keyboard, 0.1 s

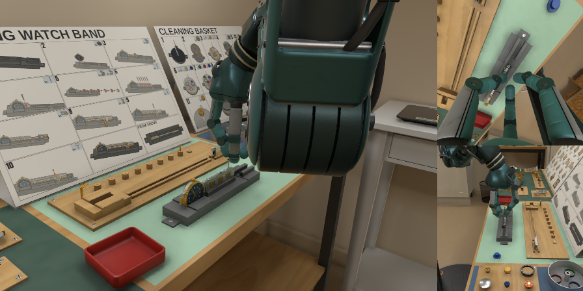R 36 220 566, 0 100 0, 80 0 -59, 14, tips 0 -15 153, 13 8 153, -14 8 152. Base. Camera 295, 1 35 94, 100 -3 0

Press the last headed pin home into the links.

> f2 s1
